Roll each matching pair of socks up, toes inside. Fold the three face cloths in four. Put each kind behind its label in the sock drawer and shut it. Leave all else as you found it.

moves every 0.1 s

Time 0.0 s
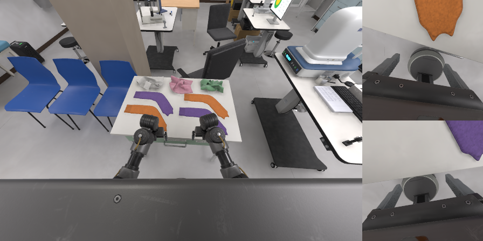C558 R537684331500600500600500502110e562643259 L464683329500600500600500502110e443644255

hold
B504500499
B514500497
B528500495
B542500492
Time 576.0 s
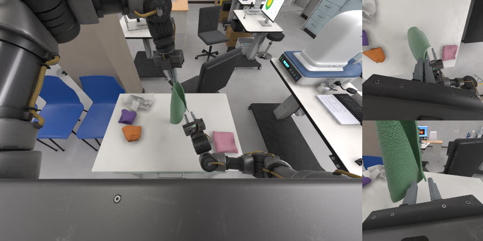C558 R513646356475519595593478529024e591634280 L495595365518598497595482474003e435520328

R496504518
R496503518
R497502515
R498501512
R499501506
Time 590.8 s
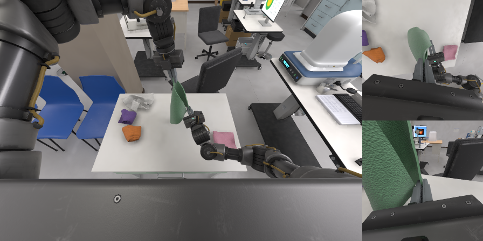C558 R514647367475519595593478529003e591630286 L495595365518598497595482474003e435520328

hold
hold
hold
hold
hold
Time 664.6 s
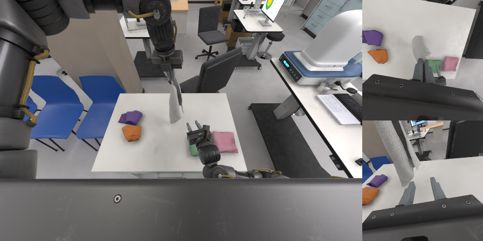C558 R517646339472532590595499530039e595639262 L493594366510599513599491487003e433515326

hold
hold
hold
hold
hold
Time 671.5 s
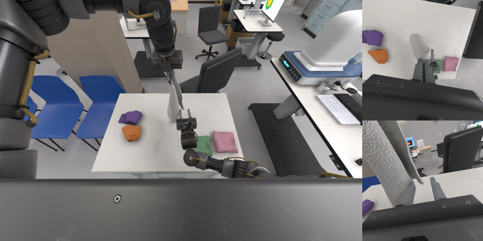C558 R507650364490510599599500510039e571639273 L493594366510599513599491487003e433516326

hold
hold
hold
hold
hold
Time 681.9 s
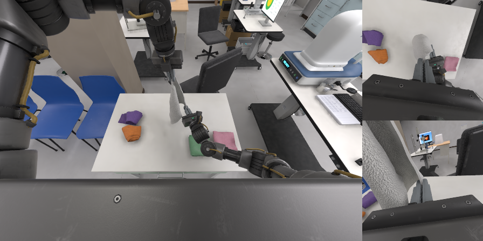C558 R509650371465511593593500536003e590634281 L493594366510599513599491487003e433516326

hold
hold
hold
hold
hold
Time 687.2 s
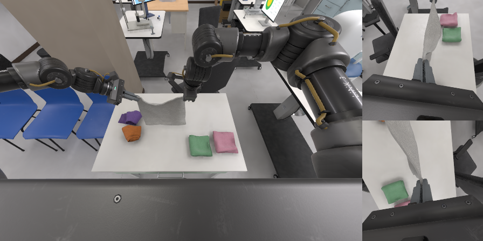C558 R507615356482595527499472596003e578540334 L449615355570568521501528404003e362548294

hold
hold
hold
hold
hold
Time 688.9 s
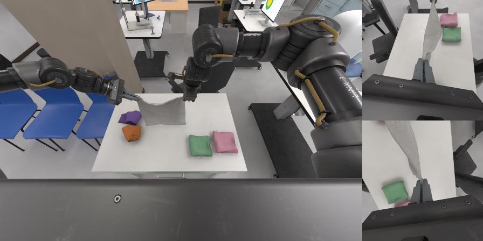C558 R507616356482595527499472596003e578541334 L449615355570568521502528404003e362548294

R500510494499499500500e499500500 L499510494
R500516490e499499500 L499516489499500500500
R501519487499500500500e498497500 L498520486
R501521484499500500500e498498500 L498521484499500500500
R502520483498500500500e498501500 L499521483499500500500
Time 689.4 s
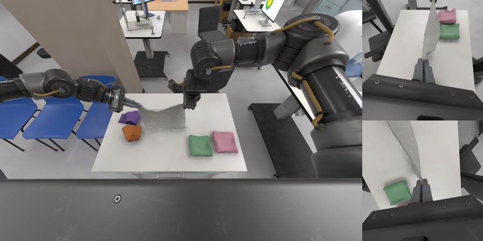C558 R507624350482595526498473596003e577540334 L449624349570568520502526404003e361551292

R502519481 L499519481498500500500e496508494
R502517480497500500500 L500516480e496505494
R501516478 L500515478498501500500
R501515477497499500500 L499516476497501500500
R501515476497499500500 L499514476497500500500
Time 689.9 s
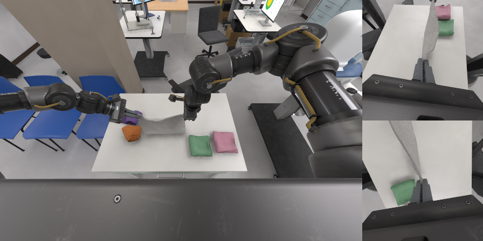C558 R508632341482596523498477597003e576545335 L449632340570569517501523403003e359555288

R501514476497500500500 L499514476498500500500
R501514475497500500500 L500513475497500500500
R501512475497500500500 L500513475496500500500
R500512474496500500500 L501512475496500501500
R500512475495500500500 L501512475496500501500
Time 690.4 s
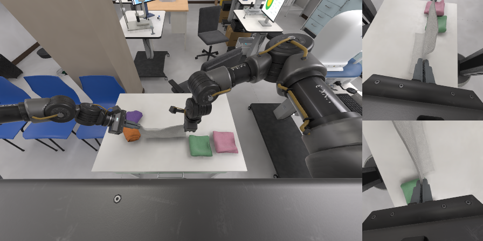C558 R508639328482597517498483598003e574551335 L449639327570570514502517402003e356559284

R500513475495500500500 L500512475496500501500
R500512475496500500500 L500512474495500501500e497502495
R500512474496500500500 L500511474495500502500
R501511474495500500500 L501510474496501502500
R501510474495500500500 L500511474496501501500
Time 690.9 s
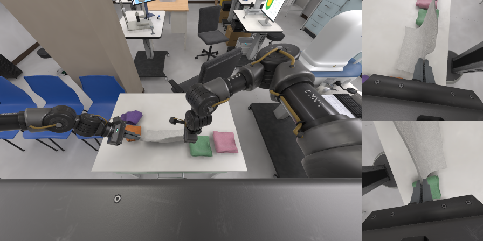C558 R509645315482598510499490599003e572557335 L449645314568573508501510401003e355561282

R500510474496500500500 L501510474496500501500
R500510474497500500500e489509499 L500510474496500501500
R500510474496499500500 L500509474496500501500
R500508474496499500500 L500509474496500500500
R500508474496500500500 L500508474497500500500
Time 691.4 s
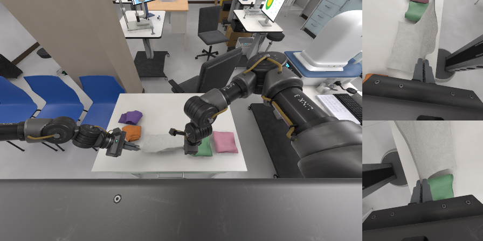C558 R508650302482598504498496600003e568562334 L449649301568573504502504400003e354564278

R501508473497500500500 L500509473497500501500
R501508474497500500500 L500508474497500501500
R500507478497500500500 L500506478497500500500
R500505484 L500504484498500500500
R500502491 L501502491
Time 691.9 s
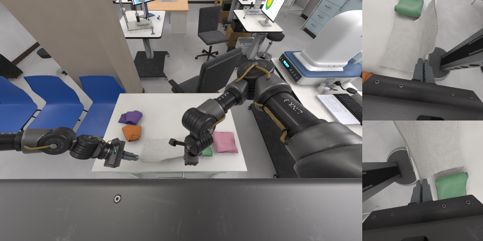C558 R509653292482598500498500600003e563568333 L449653291567574501502500400003e353566274

hold
hold
L500500500
hold
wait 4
R500501504499499500500 L501501502498499501500
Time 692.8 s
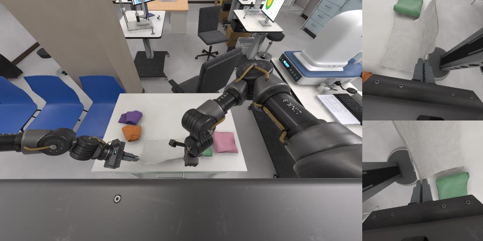C558 R509653292482598500498500600003e562568333 L449653290567574501502500400003e353567274

R500503508497499500500 L502503504497497501500
R500505513496498499500 L503506508496495502500
R501507517495497500500 L504507510496494503500
R500508519495497500500 L503507512495493503500
R500508519495497500500 L502508513495493503500
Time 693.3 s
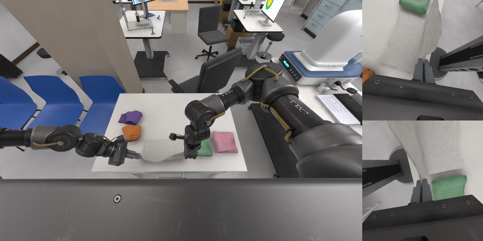C558 R509656298483598493495506600003e570570333 L451655294564577502510494401003e355568278

R499508518495497500500 L501509514495493503500
R499508518495497500500 L501509514495493503500
R499509518495499500500e506499500 L499509516494493503500
R499509519494500499500e503500500 L499509517493494503500
R499509519494500499500e501503499 L498509518494495504500
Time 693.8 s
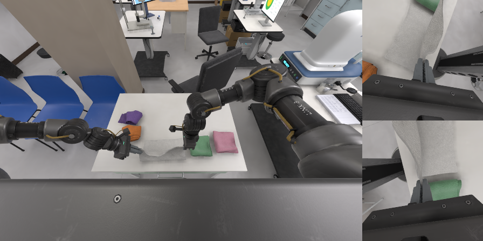C558 R508660308485597482491516598003e574570333 L450660303560580501523484404003e359569285

R499510518494500500500e500504499 L499510518494495504500
R499510517495500500500e498504499 L499510518494495504500
R499511516494500500500 L499511517494494503500
R499512515494500500500 L499512517494494503500
R499513515494500499500 L498514515494495503500
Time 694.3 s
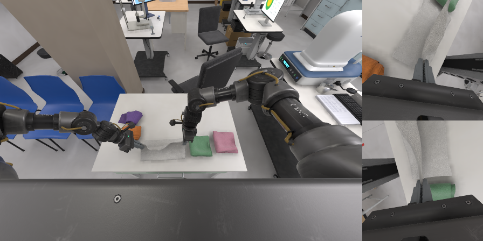C558 R507666317485595473491526596003e573573332 L450666311555583498532476409003e364571293

R499514514494500499500 L499514515495495503500
R499515514494500499500 L499515514495495503500
R499516513494500500500 L499515513495494503500
R499516512494500500500 L499516512494495503500e513505513
R500517511494500500500 L498517510495495503500e513506512
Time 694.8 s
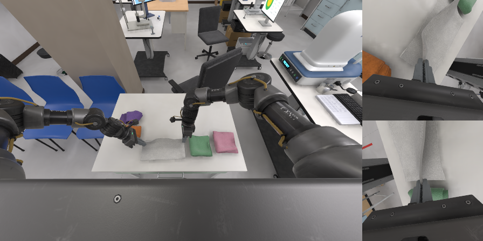C558 R507674323486592462491537593003e567578331 L449674318552585494541469414003e370574299

R500517510494500499500 L499517510495496503500
R500518509495500499500 L498518509495496502500
R500519508495500499500 L498518508495496502500
R501516506496500500500 L498516505497496502500
R501511504497500500500 L499511504498497502500
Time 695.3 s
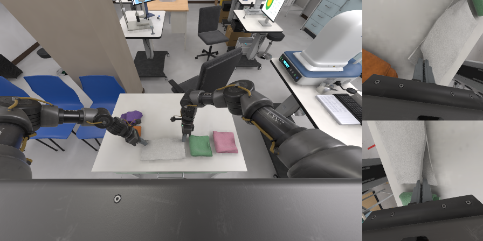C558 R507682327487588455492545589003e556583328 L448683322549587491548465420003e376578303

R501506502 L500506502
hold
L500501500
hold
R500500500
R500500499500500500512 L501500499500500500512
R500498496 L502499497
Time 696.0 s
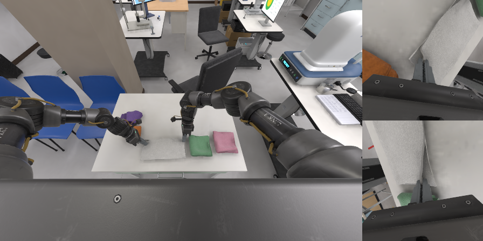C558 R507684327487588454492545589003e555584328 L448683322549587491548464420003e377579304

R501496495500500500516 L502498496500500500516
R501494497 L501495497
R501492500 L500492499
R501490501 L499490500
R502488502499500500503 L497489500
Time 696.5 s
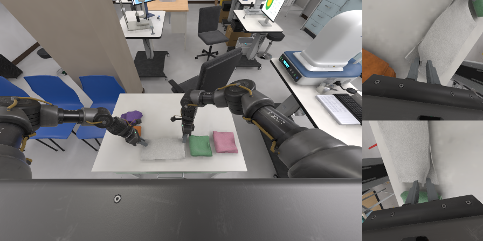C558 R507680326487588454492545589019e557582329 L449681321549587491548464420019e375578303

R502486503 L496487500
R502485505 L494485500500500500504
R502483507 L492483500
R503484508 L491484500
R502487508 L492486501e493488497
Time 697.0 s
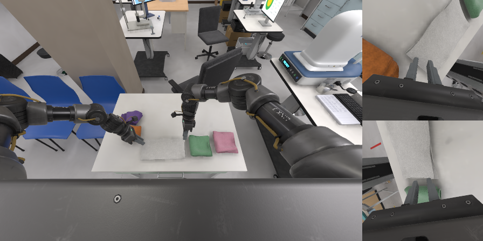C558 R508673329487588454492546589022e559577331 L445673321549587491549464420023e371573301

R501491506 L495491501e496490499
L497496501
L499499500
hold
hold
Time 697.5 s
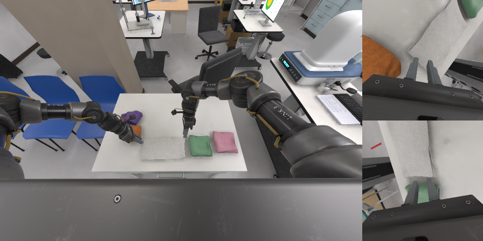C558 R508671331487588453492546588022e559576331 L444671321549587491548464420023e370570300

R505497499502501500500 L504498499501503500500
R510494499504501500503 L509496498503507501503
R516490499505501501500 L515494497506511503500
R519487498506501502500e537488503 L520492497508514504500
R521486497507502502500e541486502 L521491496508516504500
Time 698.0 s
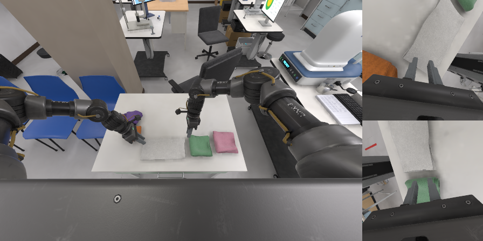C558 R515666330485591461493539592025e570573332 L450668320544589491536473411026e373569304

R520486497508502502500 L521492497508516503503
R520486497508502502500 L520493497508517503500
R519487496507502502500 L520494497508516503500
R519488496507502501500 L520496497508516504500
R519489496507501501500 L520497498508516504500e527494520
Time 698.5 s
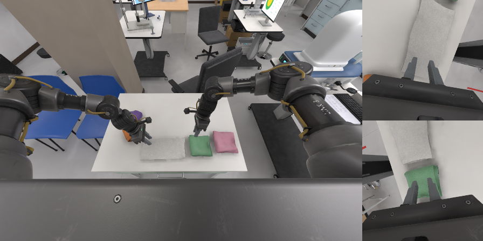C558 R524660329481595474495526596025e589567331 L460665319536593492511487401029e383566313

R519490496507501501500 L520498499507517504500
R518490495506501502503 L520499498505517504504
R518490495506501502500 L520500498504517504500
R518490495506500501500 L520500499504518504505
R518491494506500501500 L519500499504518504500
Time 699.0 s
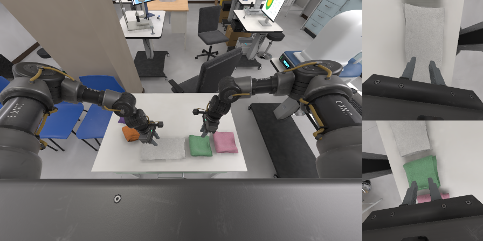C558 R533655326479596485496515599028e602564328 L470665319527596490481496402034e397564322

R517492493506500501500 L519500499504517504500
R518492493506501501500 L519500499504517503500
R518491493506501501500 L519500500504518503500
R517491493506501501500 L519499500504518504503
R516492493506500501500 L519500500505517504504e537493510
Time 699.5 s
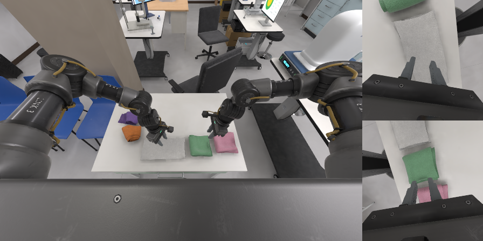C558 R542651323476597495497504600028e614561323 L479665318518598490453500412038e414563329

R516493493507500501500 L519500500505517504500e538492509
R516493493507501502500 L518500500504517504500
R515493493506501502500 L518499500504517504500
R515492494506501501503 L518499500504518504500
R514493493506500501500 L518500500504518504500
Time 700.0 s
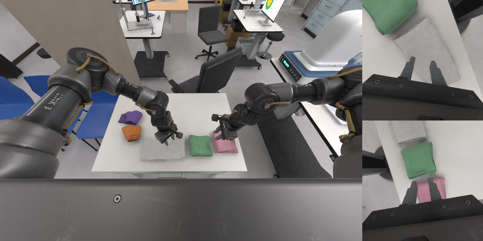C558 R549647320474596506498494600028e624560316 L487665319510599493431502428038e431560332

R514494493506500501500 L517500500504517504503
R513495494506500501500e517495487 L517500500504517503500
R513495494506501501500e516497486 L517500499503518504500
R511495495505501501500 L518502500502518504500
R511495495505500501500 L520504499501518505500
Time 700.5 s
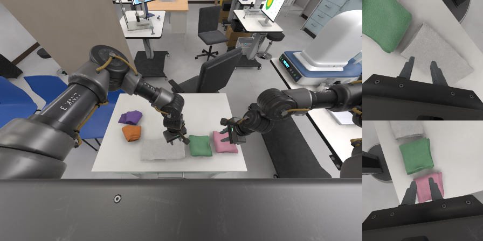C558 R556645317472595516499483599031e633559310 L497666319501600497411499455041e448558332

R510495496505499501500 L520506500501517505500
R510496496505499501503 L520509499500517505503e530513493
R509496496505500501500 L518511500500518504500e525521492
R509496495505500501500 L515514499500518504500e523524491
R509496494505500501500 L511516500500518504500e521522491
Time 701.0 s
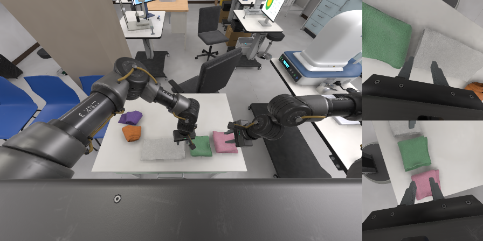C558 R561643315470592524499474597034e640560302 L506671318492600498402491484044e462565329

R509496493505499501500e515500481 L508518499500516505500e518523491
R501498492504498502500e506483496 L505516500501511503500e510522493
R498499493503498502500e495463509 L502513500501505501500e503520495
R505498498504500500500e489451514 L499512500500502500500e498517496
R510496502503502499500e493461508 L498509500e497510498
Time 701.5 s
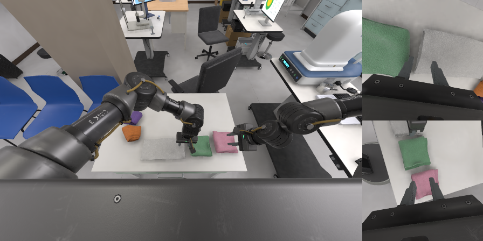C558 R563641313468590530498467594034e641548301 L507679318487599499401487497044e467575325

R508498501e497481502 L499504500e499505499
hold
R502500499500500500500
hold
R499500500
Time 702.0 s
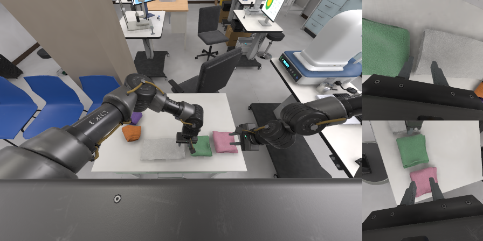C558 R565641313469590531499467594034e640543302 L507679318488599499401488497044e466576325

L498502500
L498504500
L499507500
L499508501
L498508501501499500500
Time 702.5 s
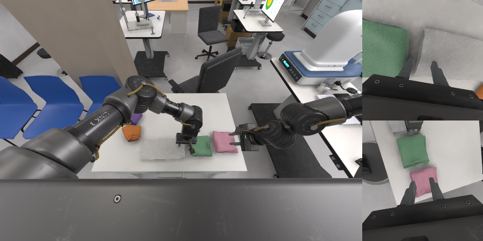C558 R565641313469590531499467594034e640543302 L507681319488599499401488497044e466578325

L497508501e497510498
L498506500e497513497
L499504500e498512497
L500502500
hold
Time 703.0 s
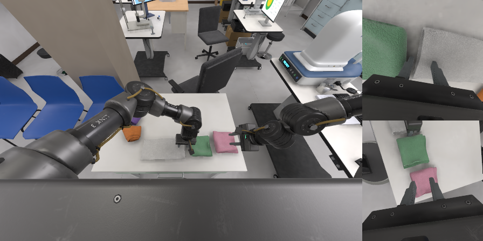C558 R565641313469590531499467594034e641544302 L506684319488599500401488496044e465582324

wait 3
L500502500
L500505500
L500506500
L500506500
L500500500
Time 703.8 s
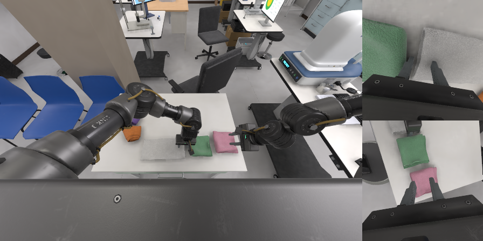C558 R565641313469590531499467594034e641544302 L506686319488599500401488496044e465583323

hold
hold
hold
hold
hold
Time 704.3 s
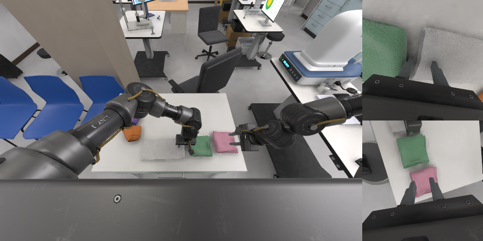C558 R565641313469590531499467594034e641544302 L506686319488599500401488496044e465583323

hold
L499501500
L499502500500500500495
L498502500500500501500
L497502500500501502490
L497502499500501503500
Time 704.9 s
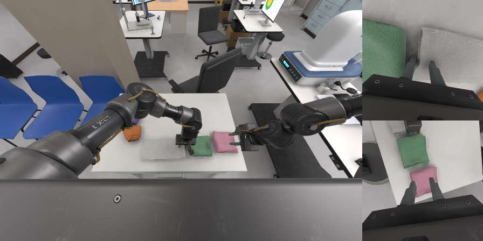C558 R565641313469590531499467594034e641544302 L506686319486599500401486497034e465583323

L496502499499501503496
L495502499499500503500
L495502500500500504494
L494503500500500505500
L495502500500500505495
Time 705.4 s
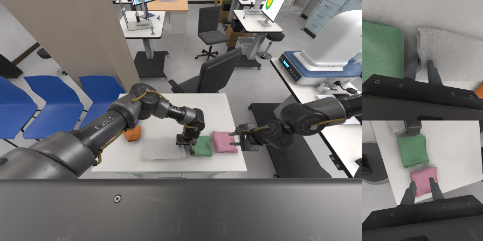C558 R565641313469590531499467594034e640544302 L505686319480598499402480497020e468583322

L494502500500500505500
L495502500500500504495
L493502500500500503500
L494501500500500502492
L493501500500500501492
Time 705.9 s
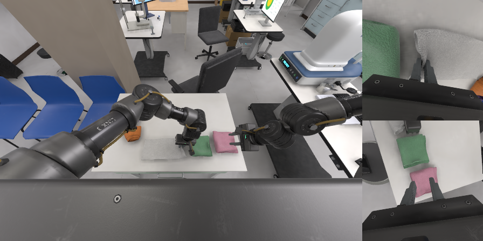C558 R565641313469590531499467594034e640544302 L503685319476597500403476497009e471583321

L494501500500500500495
L495502500
L497502500500500500495
hold
hold
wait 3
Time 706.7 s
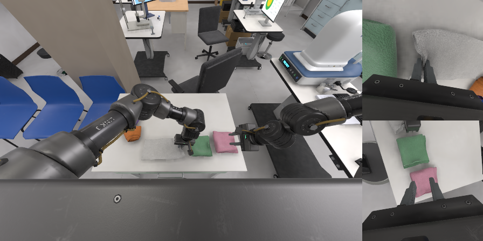C558 R565641313469590531499467594034e640544302 L501686319476597500403476497008e469583322

L498497500500500498500
L496493499499500496500
L494487500499500494500
L492482500499500492500
L490480500500500490500
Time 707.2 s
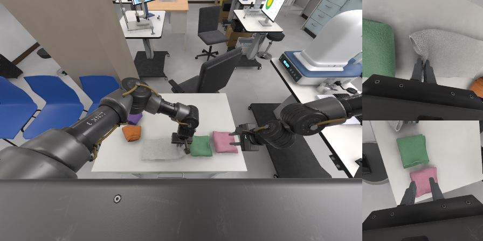C558 R565641313469590531499467594034e641544302 L499680319485599499401485497007e461580325

L489480499500500490500
L487481499500500491500
L486482499500500492500
L484483499499500492500
L482484499499500492500
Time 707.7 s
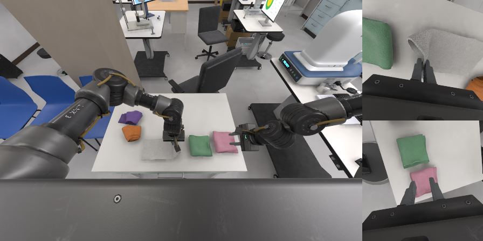C558 R565641313469590531499467594034e640544302 L492671318500600500400500497007e442574330

L481487499500500492500
L481490499500500492500
L481491499500501491500
L480492500500501491500
L478494499500500490500
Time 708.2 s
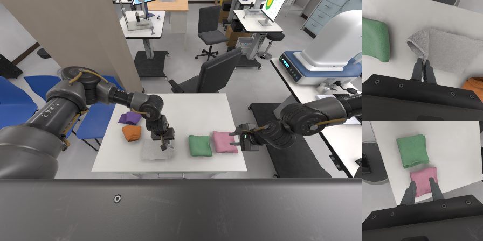C558 R565641313469590531499467594034e641544302 L484666318512599500401512498007e421572329

L478495499500500490500
L478496499500500490500
L478497499500501490500e451500481
L479499499499501490500
L479501499499501490500
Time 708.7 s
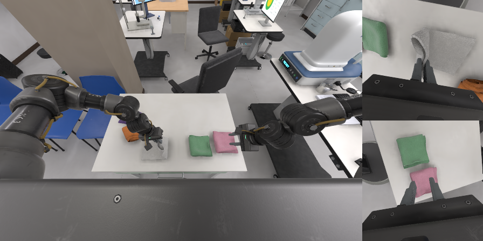C558 R565641313469590531499467594034e641544302 L473664318528596500404528499007e397572320

L479505499500500489500
L479508499500500489500
L480511499500500490500
L482512499500500490500
L483513499500500490500
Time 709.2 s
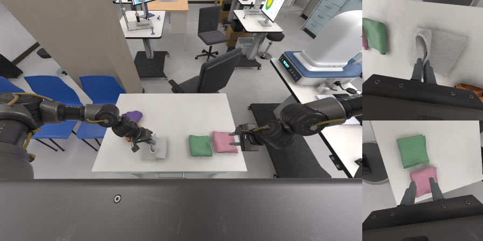C558 R565641313469590531499467594034e641544302 L462669317545589500411545499007e379577306

L484514499500500490500
L484515499500500490500
L486516499500500491500
L487517499500500491500
L489518499500500491500
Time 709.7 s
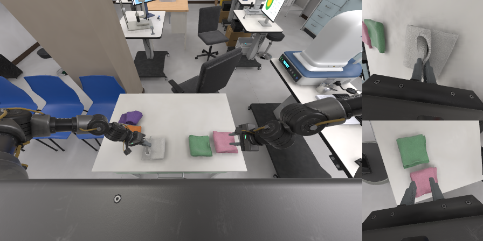C558 R565641313469590531499467594034e641544302 L455677317559581500419559500007e370582295

L491516500500500492500
L494513500500500494500
L496507500
hold
hold
hold
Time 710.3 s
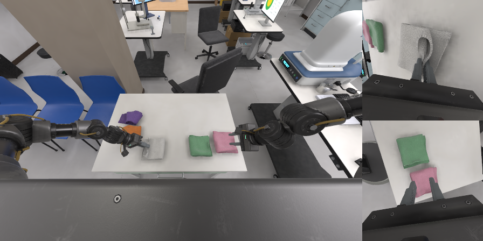C558 R565641313469590531499467594034e641544302 L453682317564577500423564500007e369585291

hold
L503498499500500500507
L506496499500500500520
L506493500
L504492500500500499513
L502490500
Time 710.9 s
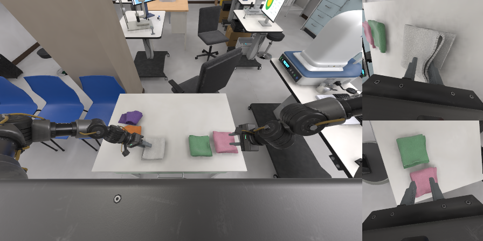C558 R565641313469590531499467594034e641544302 L454679316564577500423564500027e369585292

L500490500
L498489501
L496488500
L495488500500501500503e495488501
L493488500e494488499
